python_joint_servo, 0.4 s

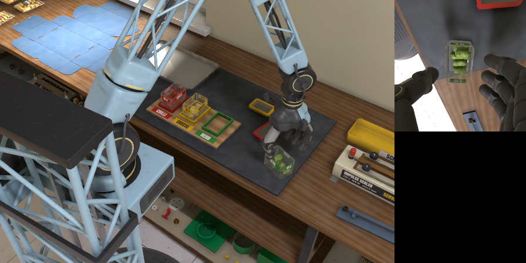R joints 22 32 -13 123 16 27 -22, 506 -294 114, -1 0 -100, 91 -42 -1, 73, tips 0 -49 176, 30 47 178, 0 47 178, -30 47 178. Torso joints 487. Base. Camera -445 -563 1119, 61 37 -70, 52 -86 0
arm.servo_j([0.387, 0.567, -0.231, 2.146, 0.271, 0.463, -0.390])
arm.gripper.move(0.073)
arm.move_thumb(0.000, -0.049, 0.176)
arm.move_index(0.030, 0.047, 0.178)
arm.move_middle(0.000, 0.047, 0.178)
arm.move_ring(-0.030, 0.047, 0.178)
torso.move(0.487)
base.move(0.000, 0.000, 0.000)

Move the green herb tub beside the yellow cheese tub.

arm.servo_j([0.389, 0.578, -0.225, 2.149, 0.273, 0.446, -0.394])
arm.move_ring(-0.030, 0.048, 0.178)
